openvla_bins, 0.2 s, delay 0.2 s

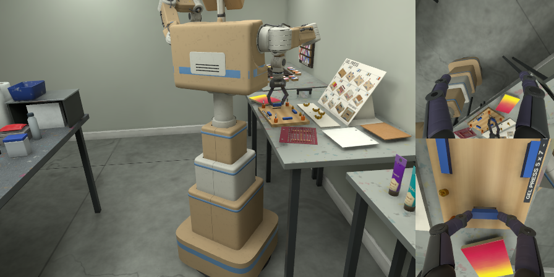R 406 -209 1766, 6 92 39, -99 9 -6, 44, tips 0 -31 146, 0 30 146. L -68 -550 1981, 6 92 40, 65 -34 68, 126, tips 0 75 146, 0 -74 147. Base. Camera 1412, -6 -92 -40

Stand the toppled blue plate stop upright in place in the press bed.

128 129 129 128 128 128 60 128 128 128 128 128 128 128 128 128 128 128 128 255 128 128 128 128 128 128 128 128 128
